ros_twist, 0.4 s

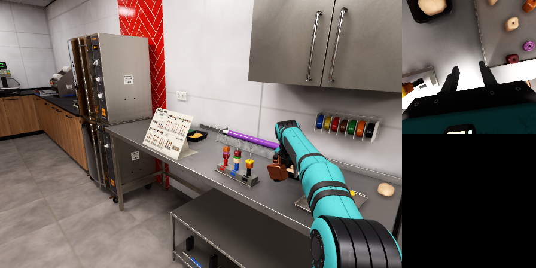R 439 357 133, 33 5 -94, 13 -99 -1, 46. Base. Camera -396 -180 602, 52 80 -31, 84 -55 1

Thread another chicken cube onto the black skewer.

twist: {linear: {x: 0.169, y: -0.205, z: -0.079}, angular: {x: -0.01, y: 0.02, z: -0.05}}
gripper: {position: 0.046}
cmd_vel: {linear: {x: 0.000, y: 0.000}, angular: {z: 0.000}}
